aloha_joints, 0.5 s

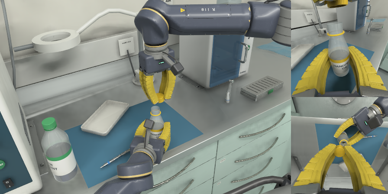R joints 92 0 -88 73 -126 114 -156, 612 116 170, 0 -1 -100, -20 98 0, 20. L joints 26 43 -53 117 -11 -33 -107, 617 122 52, 85 -51 -12, -52 -86 0, 45. Camera -9 295 581, 83 -18 -53, -26 -96 -7
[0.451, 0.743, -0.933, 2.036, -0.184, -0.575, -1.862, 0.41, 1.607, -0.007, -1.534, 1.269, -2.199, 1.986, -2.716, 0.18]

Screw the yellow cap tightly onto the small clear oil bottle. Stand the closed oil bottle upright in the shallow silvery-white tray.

[0.450, 0.744, -0.933, 2.037, -0.185, -0.574, -1.862, 0.32, 1.599, -0.027, -1.534, 1.258, -2.199, 1.973, -2.700, 0.01]
